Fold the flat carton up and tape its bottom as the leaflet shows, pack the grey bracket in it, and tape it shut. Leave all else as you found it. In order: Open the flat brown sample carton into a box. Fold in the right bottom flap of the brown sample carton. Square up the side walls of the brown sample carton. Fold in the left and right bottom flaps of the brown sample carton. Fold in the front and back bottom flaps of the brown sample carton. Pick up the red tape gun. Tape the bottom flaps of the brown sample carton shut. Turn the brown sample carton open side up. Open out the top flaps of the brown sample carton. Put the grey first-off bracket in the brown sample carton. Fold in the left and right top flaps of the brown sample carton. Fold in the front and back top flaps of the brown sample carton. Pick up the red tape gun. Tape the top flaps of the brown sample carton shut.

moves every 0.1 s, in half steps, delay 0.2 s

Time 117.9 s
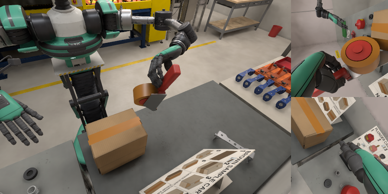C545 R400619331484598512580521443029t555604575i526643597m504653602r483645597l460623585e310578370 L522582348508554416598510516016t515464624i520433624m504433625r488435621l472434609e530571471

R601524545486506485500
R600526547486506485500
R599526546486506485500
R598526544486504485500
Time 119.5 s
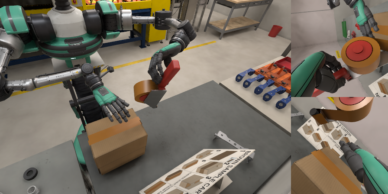C545 R477640362523594477567467433029t555604575i526643597m504653602r483645597l460623585e371599354 L522581353509553416598510517016t515465624i521433624m504433625r488435621l472434609e530572476

R502568499491500493500 L492488572465466495500
R499564498491500493500 L486486571465468495500
R499560498493500492500 L477488555467470496500
R501546497e501518509 L467490527479480496500
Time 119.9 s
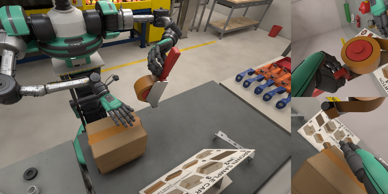C545 R482653363528592471564460435029t555604575i526643597m504653602r483645597l460623585e374607357 L522579363530533411593513536016t515465624i521433624m504433625r488435621l472434609e528576496

R501534497498500497500 L462494502492490495500
R501524497 L460494487499498494500
R499522498 L456496480501500495500
R499514498 L448496475501500495500
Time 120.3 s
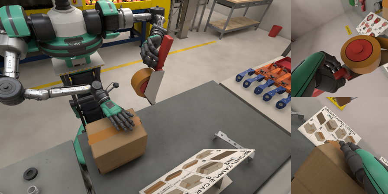C545 R482663363531589468563455436029t555604575i526643597m504653602r483645597l460623585e375611359 L517577371544518412587516547016t515465624i521434624m504433625r488435621l472434609e524577507

R498510501 L443496471501500495500
R498510501m500499502 L436498466503500493500
R498514501m501499502 L422500455503500493500
R498516501 L408504447502500496500
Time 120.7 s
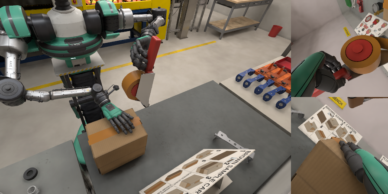C545 R482666363532589468562455436029t555604574i526644596m504653601r483645597l460623585e375613360 L506577365545517412588511547016t515465624i521434624m504433625r488435621l472434609e528577497

R498518501i501500501m501499501r500499501 L404508443501500497500
R497520499t501499500 L403510442
R497522499i501499502l500501499 L404510443501500497500
Rt502499501i500498502m501499502 L404510443
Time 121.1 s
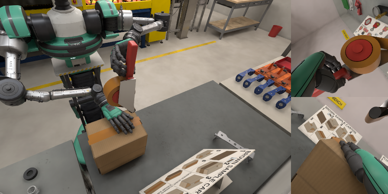C545 R482667363533589468562454436030t555604574i526644596m504654601r482646597l460623585e375614360 L490578356545518413588507547016t515465624i521434624m504433625r488435621l472434609e530579482

Ri500498502 L405510445e472514379
R498522501i500498502m500498503r499498502l500500499 L406512444502500499500e463510383
L406512444501500497500e454508388
Rt501499501m500497503 L406514444501500497500
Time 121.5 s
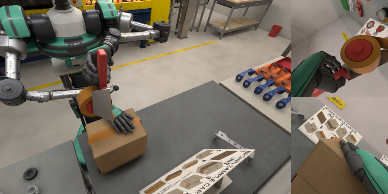C545 R483667363533589469562454436030t556604574i527644596m504655601r482646596l460624584e374614360 L469580344546517413588506548016t515465624i521434624m504433625r488435621l472434609e527583457

Rm501496504l500500499 L410518446t504472488l501500500
Rt501499502m501497503r501498503 L423524453501502497500
Rm501498502 L440538461
Rt501499502i500498503 L459554473501502497500
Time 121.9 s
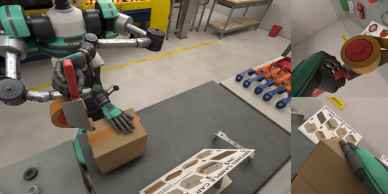C545 R483667363533589468562454436030t556604574i527644596m504654601r482645597l460623586e375614361 L450583334547517413588504548016t515465624i521434624m504433625r488435621l472434609e517585435

Rt500499501r501498502l500501498 L476570484502500499500e478534483
Rt501499501i500499501r501499501 L490582492502500499500
Ri501498502 L501590497501500497500
Rm500498503r501498502l500501497 L503590501501502497500
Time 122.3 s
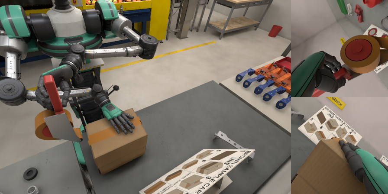C545 R483667363533589468562454436031t557603574i526644597m504654601r482645597l460622586e375614361 L440595328547518413588502548016t516465624i521434624m504434625r488435621l473434609e509593427

Ri500497502l500501497 L504592500
Rt500499501i500498502l499502496 L504576500502500499500
R496524500i500499500m500497503l499503495 L503544501e496516505
Rt500499501i500499500m500496503l499503494
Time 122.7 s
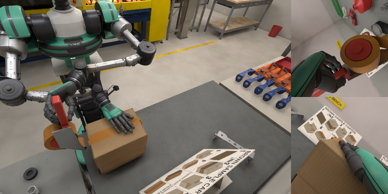C545 R483666363534589468561453436030t556604574i527643598m505654602r483645597l460622586e375614361 L440611328547517413588500547016t516465624i521434624m504434625r488435621l473434609e508601429

Ri500499500m500497502l499503496
R497524499t501499501i499499499m499498501l500501498
Rt501499501i499500498m499497503 L508500502497498499500
Ri499501497r499499502 L521500511495494496500
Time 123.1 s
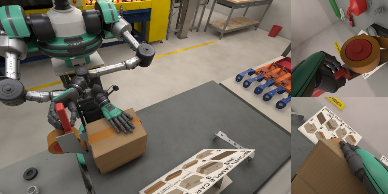C545 R482666363534588468562453437029t554604575i528643598m505653602r483645598l460624584e374614361 L440617328547517413588499548016t516465624i521434624m504434625r488435621l473434609e507603430

Ri499502496l500501498 L526502517497492490500
Ri499502495l500501499 L521502511505494481500
Rr500496504 L509500504512498474500
Ri500502495m499497504r500495505 L504500500518500468500
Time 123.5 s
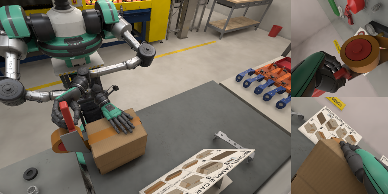C545 R482667363534589468562454436029t554604575i527644597m505653602r482645597l460623586e374614360 L443617330550514415586497550016t516465624i521433624m504434625r488436620l473434609e509604432

Ri500499502r500496503l499502497 L504500500520500467500t499473488i499520494r500504499l500501500
Rt502499500i500500502r500499500l499501498 L506498499520500467500
Ri500498503m499498503r500499501 L506498499520500467500t495474489i500522493r499499501
Ri500498502r500498502 L504498500521500464500t493476489i501523492m501504499r499499501l500499500
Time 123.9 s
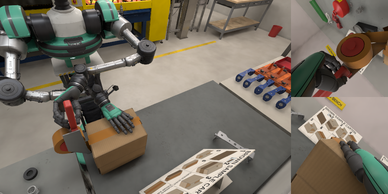C545 R482667363534589468562454436030t554604575i526645594m505653602r482645597l460624584e374614360 L444617331554512417582471549015t521463624i520430625m504435625r488441619l473435609e508595427

Rt503499501r499498502l500500499 L503500501519500470500t490476489r500498501e482456473
Ri500500501m499498502r499498503 L503500501510500482500t488477489i501521493m501502499
Rt501499501r499497503 Lt485477489i502519494r500498501l500501500
Rt501499501i500499501m499498502r500498503
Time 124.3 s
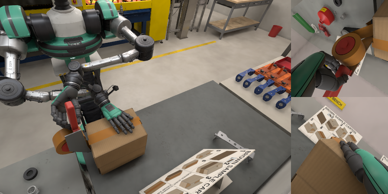C545 R482667363534589469562454436030t555604574i526644596m504654602r482645597l460623586e374614360 L444617331556510418574448544013t526461623i519428625m505436625r488440620l473434609e505587422

Rm499497503l501501498 Lt484479489i502523493r499500500
L505500497504498495500
L505500497507498489500t483480490i502523494l499499500
Ri501499502r500498502l500501498 L504498500510500482500
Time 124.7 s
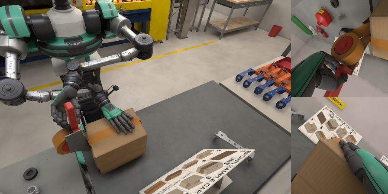C545 R482667363534589468562454436030t555604574i526644596m504654601r482645597l460622586e374614360 L444617331556509418573448544013t526459623i519426625m505435625r488438621l473435609e505587422

Rl500501497 L504498500513500478500t483479490i503522494
Rm500497504l500502496 L504500500512500481500
Rl500502495 L506500499509500488500
Rt501499502i500499501l500503495
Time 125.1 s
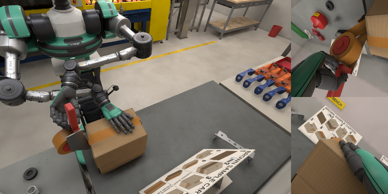C545 R482667363534589468562454436030t556604574i527644596m504654601r482645597l460623586e375614361 L444617331557508418567438541013t527457622i518425625m505434625r487439620l472434609e503584420

Rm500497503l499504493
Rl499502497 Lt480481489i503524494r501499500
Rt502498501l499501499
Rt501499501r501497502 L504502500503498493500
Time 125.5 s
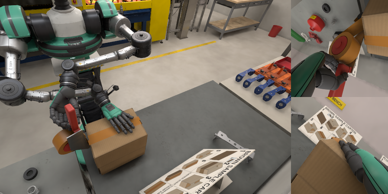C545 R483667363533589468562454436030t556604574i527644596m504654602r482645597l460624584e375614361 L444617331557509419565435539012t528457622i518424625m505434625r487439620l472434609e502583420

Ri500498502 L504502500505498492500r500502500
L505500501506500490500
Rr500497504
Rm500496504r500498503 Lr500498501
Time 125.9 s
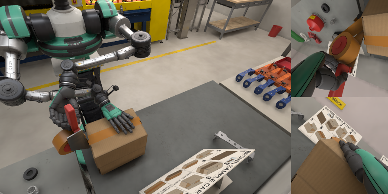C545 R482667363534589469562454436030t556604574i527644596m504654601r483645597l460625583e374614360 L444617331558508419564434539012t528456622i518424625m505434625r488438620l472434609e502583419

Rr500497504
hold
Rt500499501
Rr500498503 L507500500501502495500
L508500502499510494500
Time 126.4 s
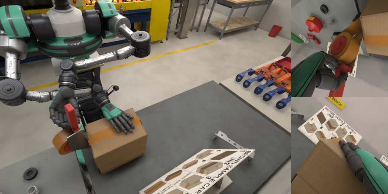C545 R482667363534589468562454436030t556604574i527644596m504653602r482645597l459625583e375614361 L444617331558508419563433539012t528456621i517424625m505434625r488438621l472434609e502583419

Rr500498503 L511500503494516494500
Rt500499501m499496504r500498502 L514500503491518493500
Rt500500501r500499501 L515500505491520493500
Rt500500501i499498502m499496505 L514500503490520492500
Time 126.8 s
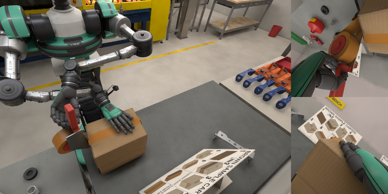C545 R482667363534589468562454436029t555604574i527644597m505653602r483645598l459625583e374614360 L444617331552504415565434537012t528456621i517424625m505434625r488438621l472434609e504583421

Rt501499501r500498502 L514500503490520492500
Rt501499501 L513500502490520492500
Ri500498503 L513498502493516492500
Rr500497503
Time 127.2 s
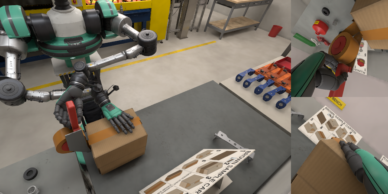C545 R483667363533589468562454436029t555604574i526643596m504654602r482645597l459625583e375614361 L445616332540496408569435533012t528456621i517424625m505434625r488438621l472434609e510584426

L509500499
Ri500498502m500496504
Ri500499501 L506500499501500495500
Rm501496504
Ri500498502r501498503 L506496499
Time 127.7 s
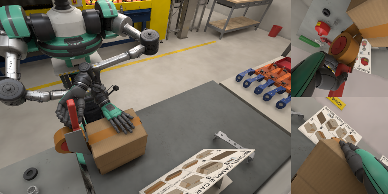C545 R483667363534589468562454436029t556604574i527644597m504653602r482645597l459625583e375614361 L445616332534493406570435530012t528456621i517424625m505434625r488438621l472434609e512585429

L506488499
L506478499
Rr501498502 L507474500
Rr500499501 L507476500
L507476500
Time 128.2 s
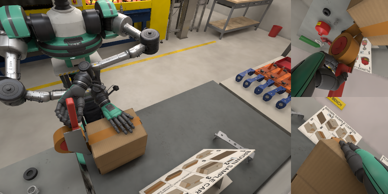C545 R483667363534589468562454436029t556604574i527643597m504653602r482645598l459625583e375614361 L445614332534493406570435530012t528456621i517423625m505434625r488438621l472434609e512583429

Rt501499502r500498502 L508478498
L506486499
hold
Rt502498501r501498502
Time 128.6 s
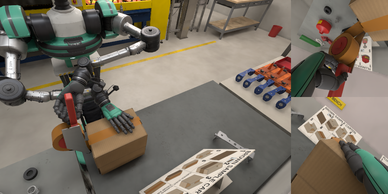C545 R483667363534589468562454436030t556604574i527644597m504653602r482645597l459625583e375614361 L445610332534493406570435530012t528456621i517423625m505434625r488438621l472434609e513581429

Rt500499501
L506498499500496504500
Rt500500501 L503498498497492523500e501514502
Rt500500501 L502496496493486539500
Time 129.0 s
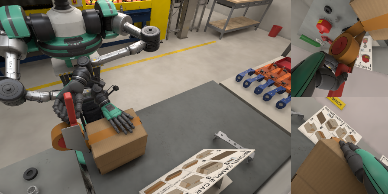C545 R482667363534589468562454436030t556604574i527643597m505653602r483645597l459625583e374614361 L445609332534493406570435530012t528456621i517424625m505434625r488438621l472434609e513580429

Rt501499501 L499496494491484547500
L496496493492484549500
Ri500498503 L494496494492484549500t484480489i502528492m501507498r500499500
L494494494490484550500i501529491m501509497r499497500
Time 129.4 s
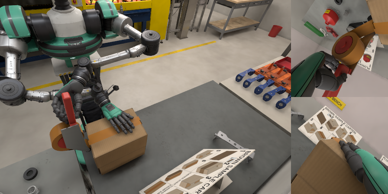C545 R483667363534589468562454436029t555604574i527643597m504653602r482645597l459625583e374614361 L445609331543499410582459539014t522458622i520424625m505432625r488438621l472434609e512590430

L495492496490486550500i500527492r499500500
Ri500499501m499497505r499498503 L498474497490488546500i499524493r500504499
L503436498489494532500
L507402500491498520500t492474488i499519494r501507498l498500500e509468495
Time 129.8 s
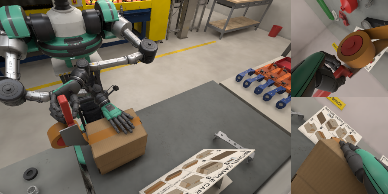C545 R482667363534589468562454436029t555604574i527644597m505653602r483645597l459625583e374614360 L443608330550510414587488549016t516461623i522429625m506431625r487434622l472434609e510599431

Rm499498503r499499501 L516388507e520442498
Rm499497503 L526394512t497470486i499512496m499505498l499504500e524438505
L542412519e532444523
Ri499498501r499498502 L558434531502500499500e539458542
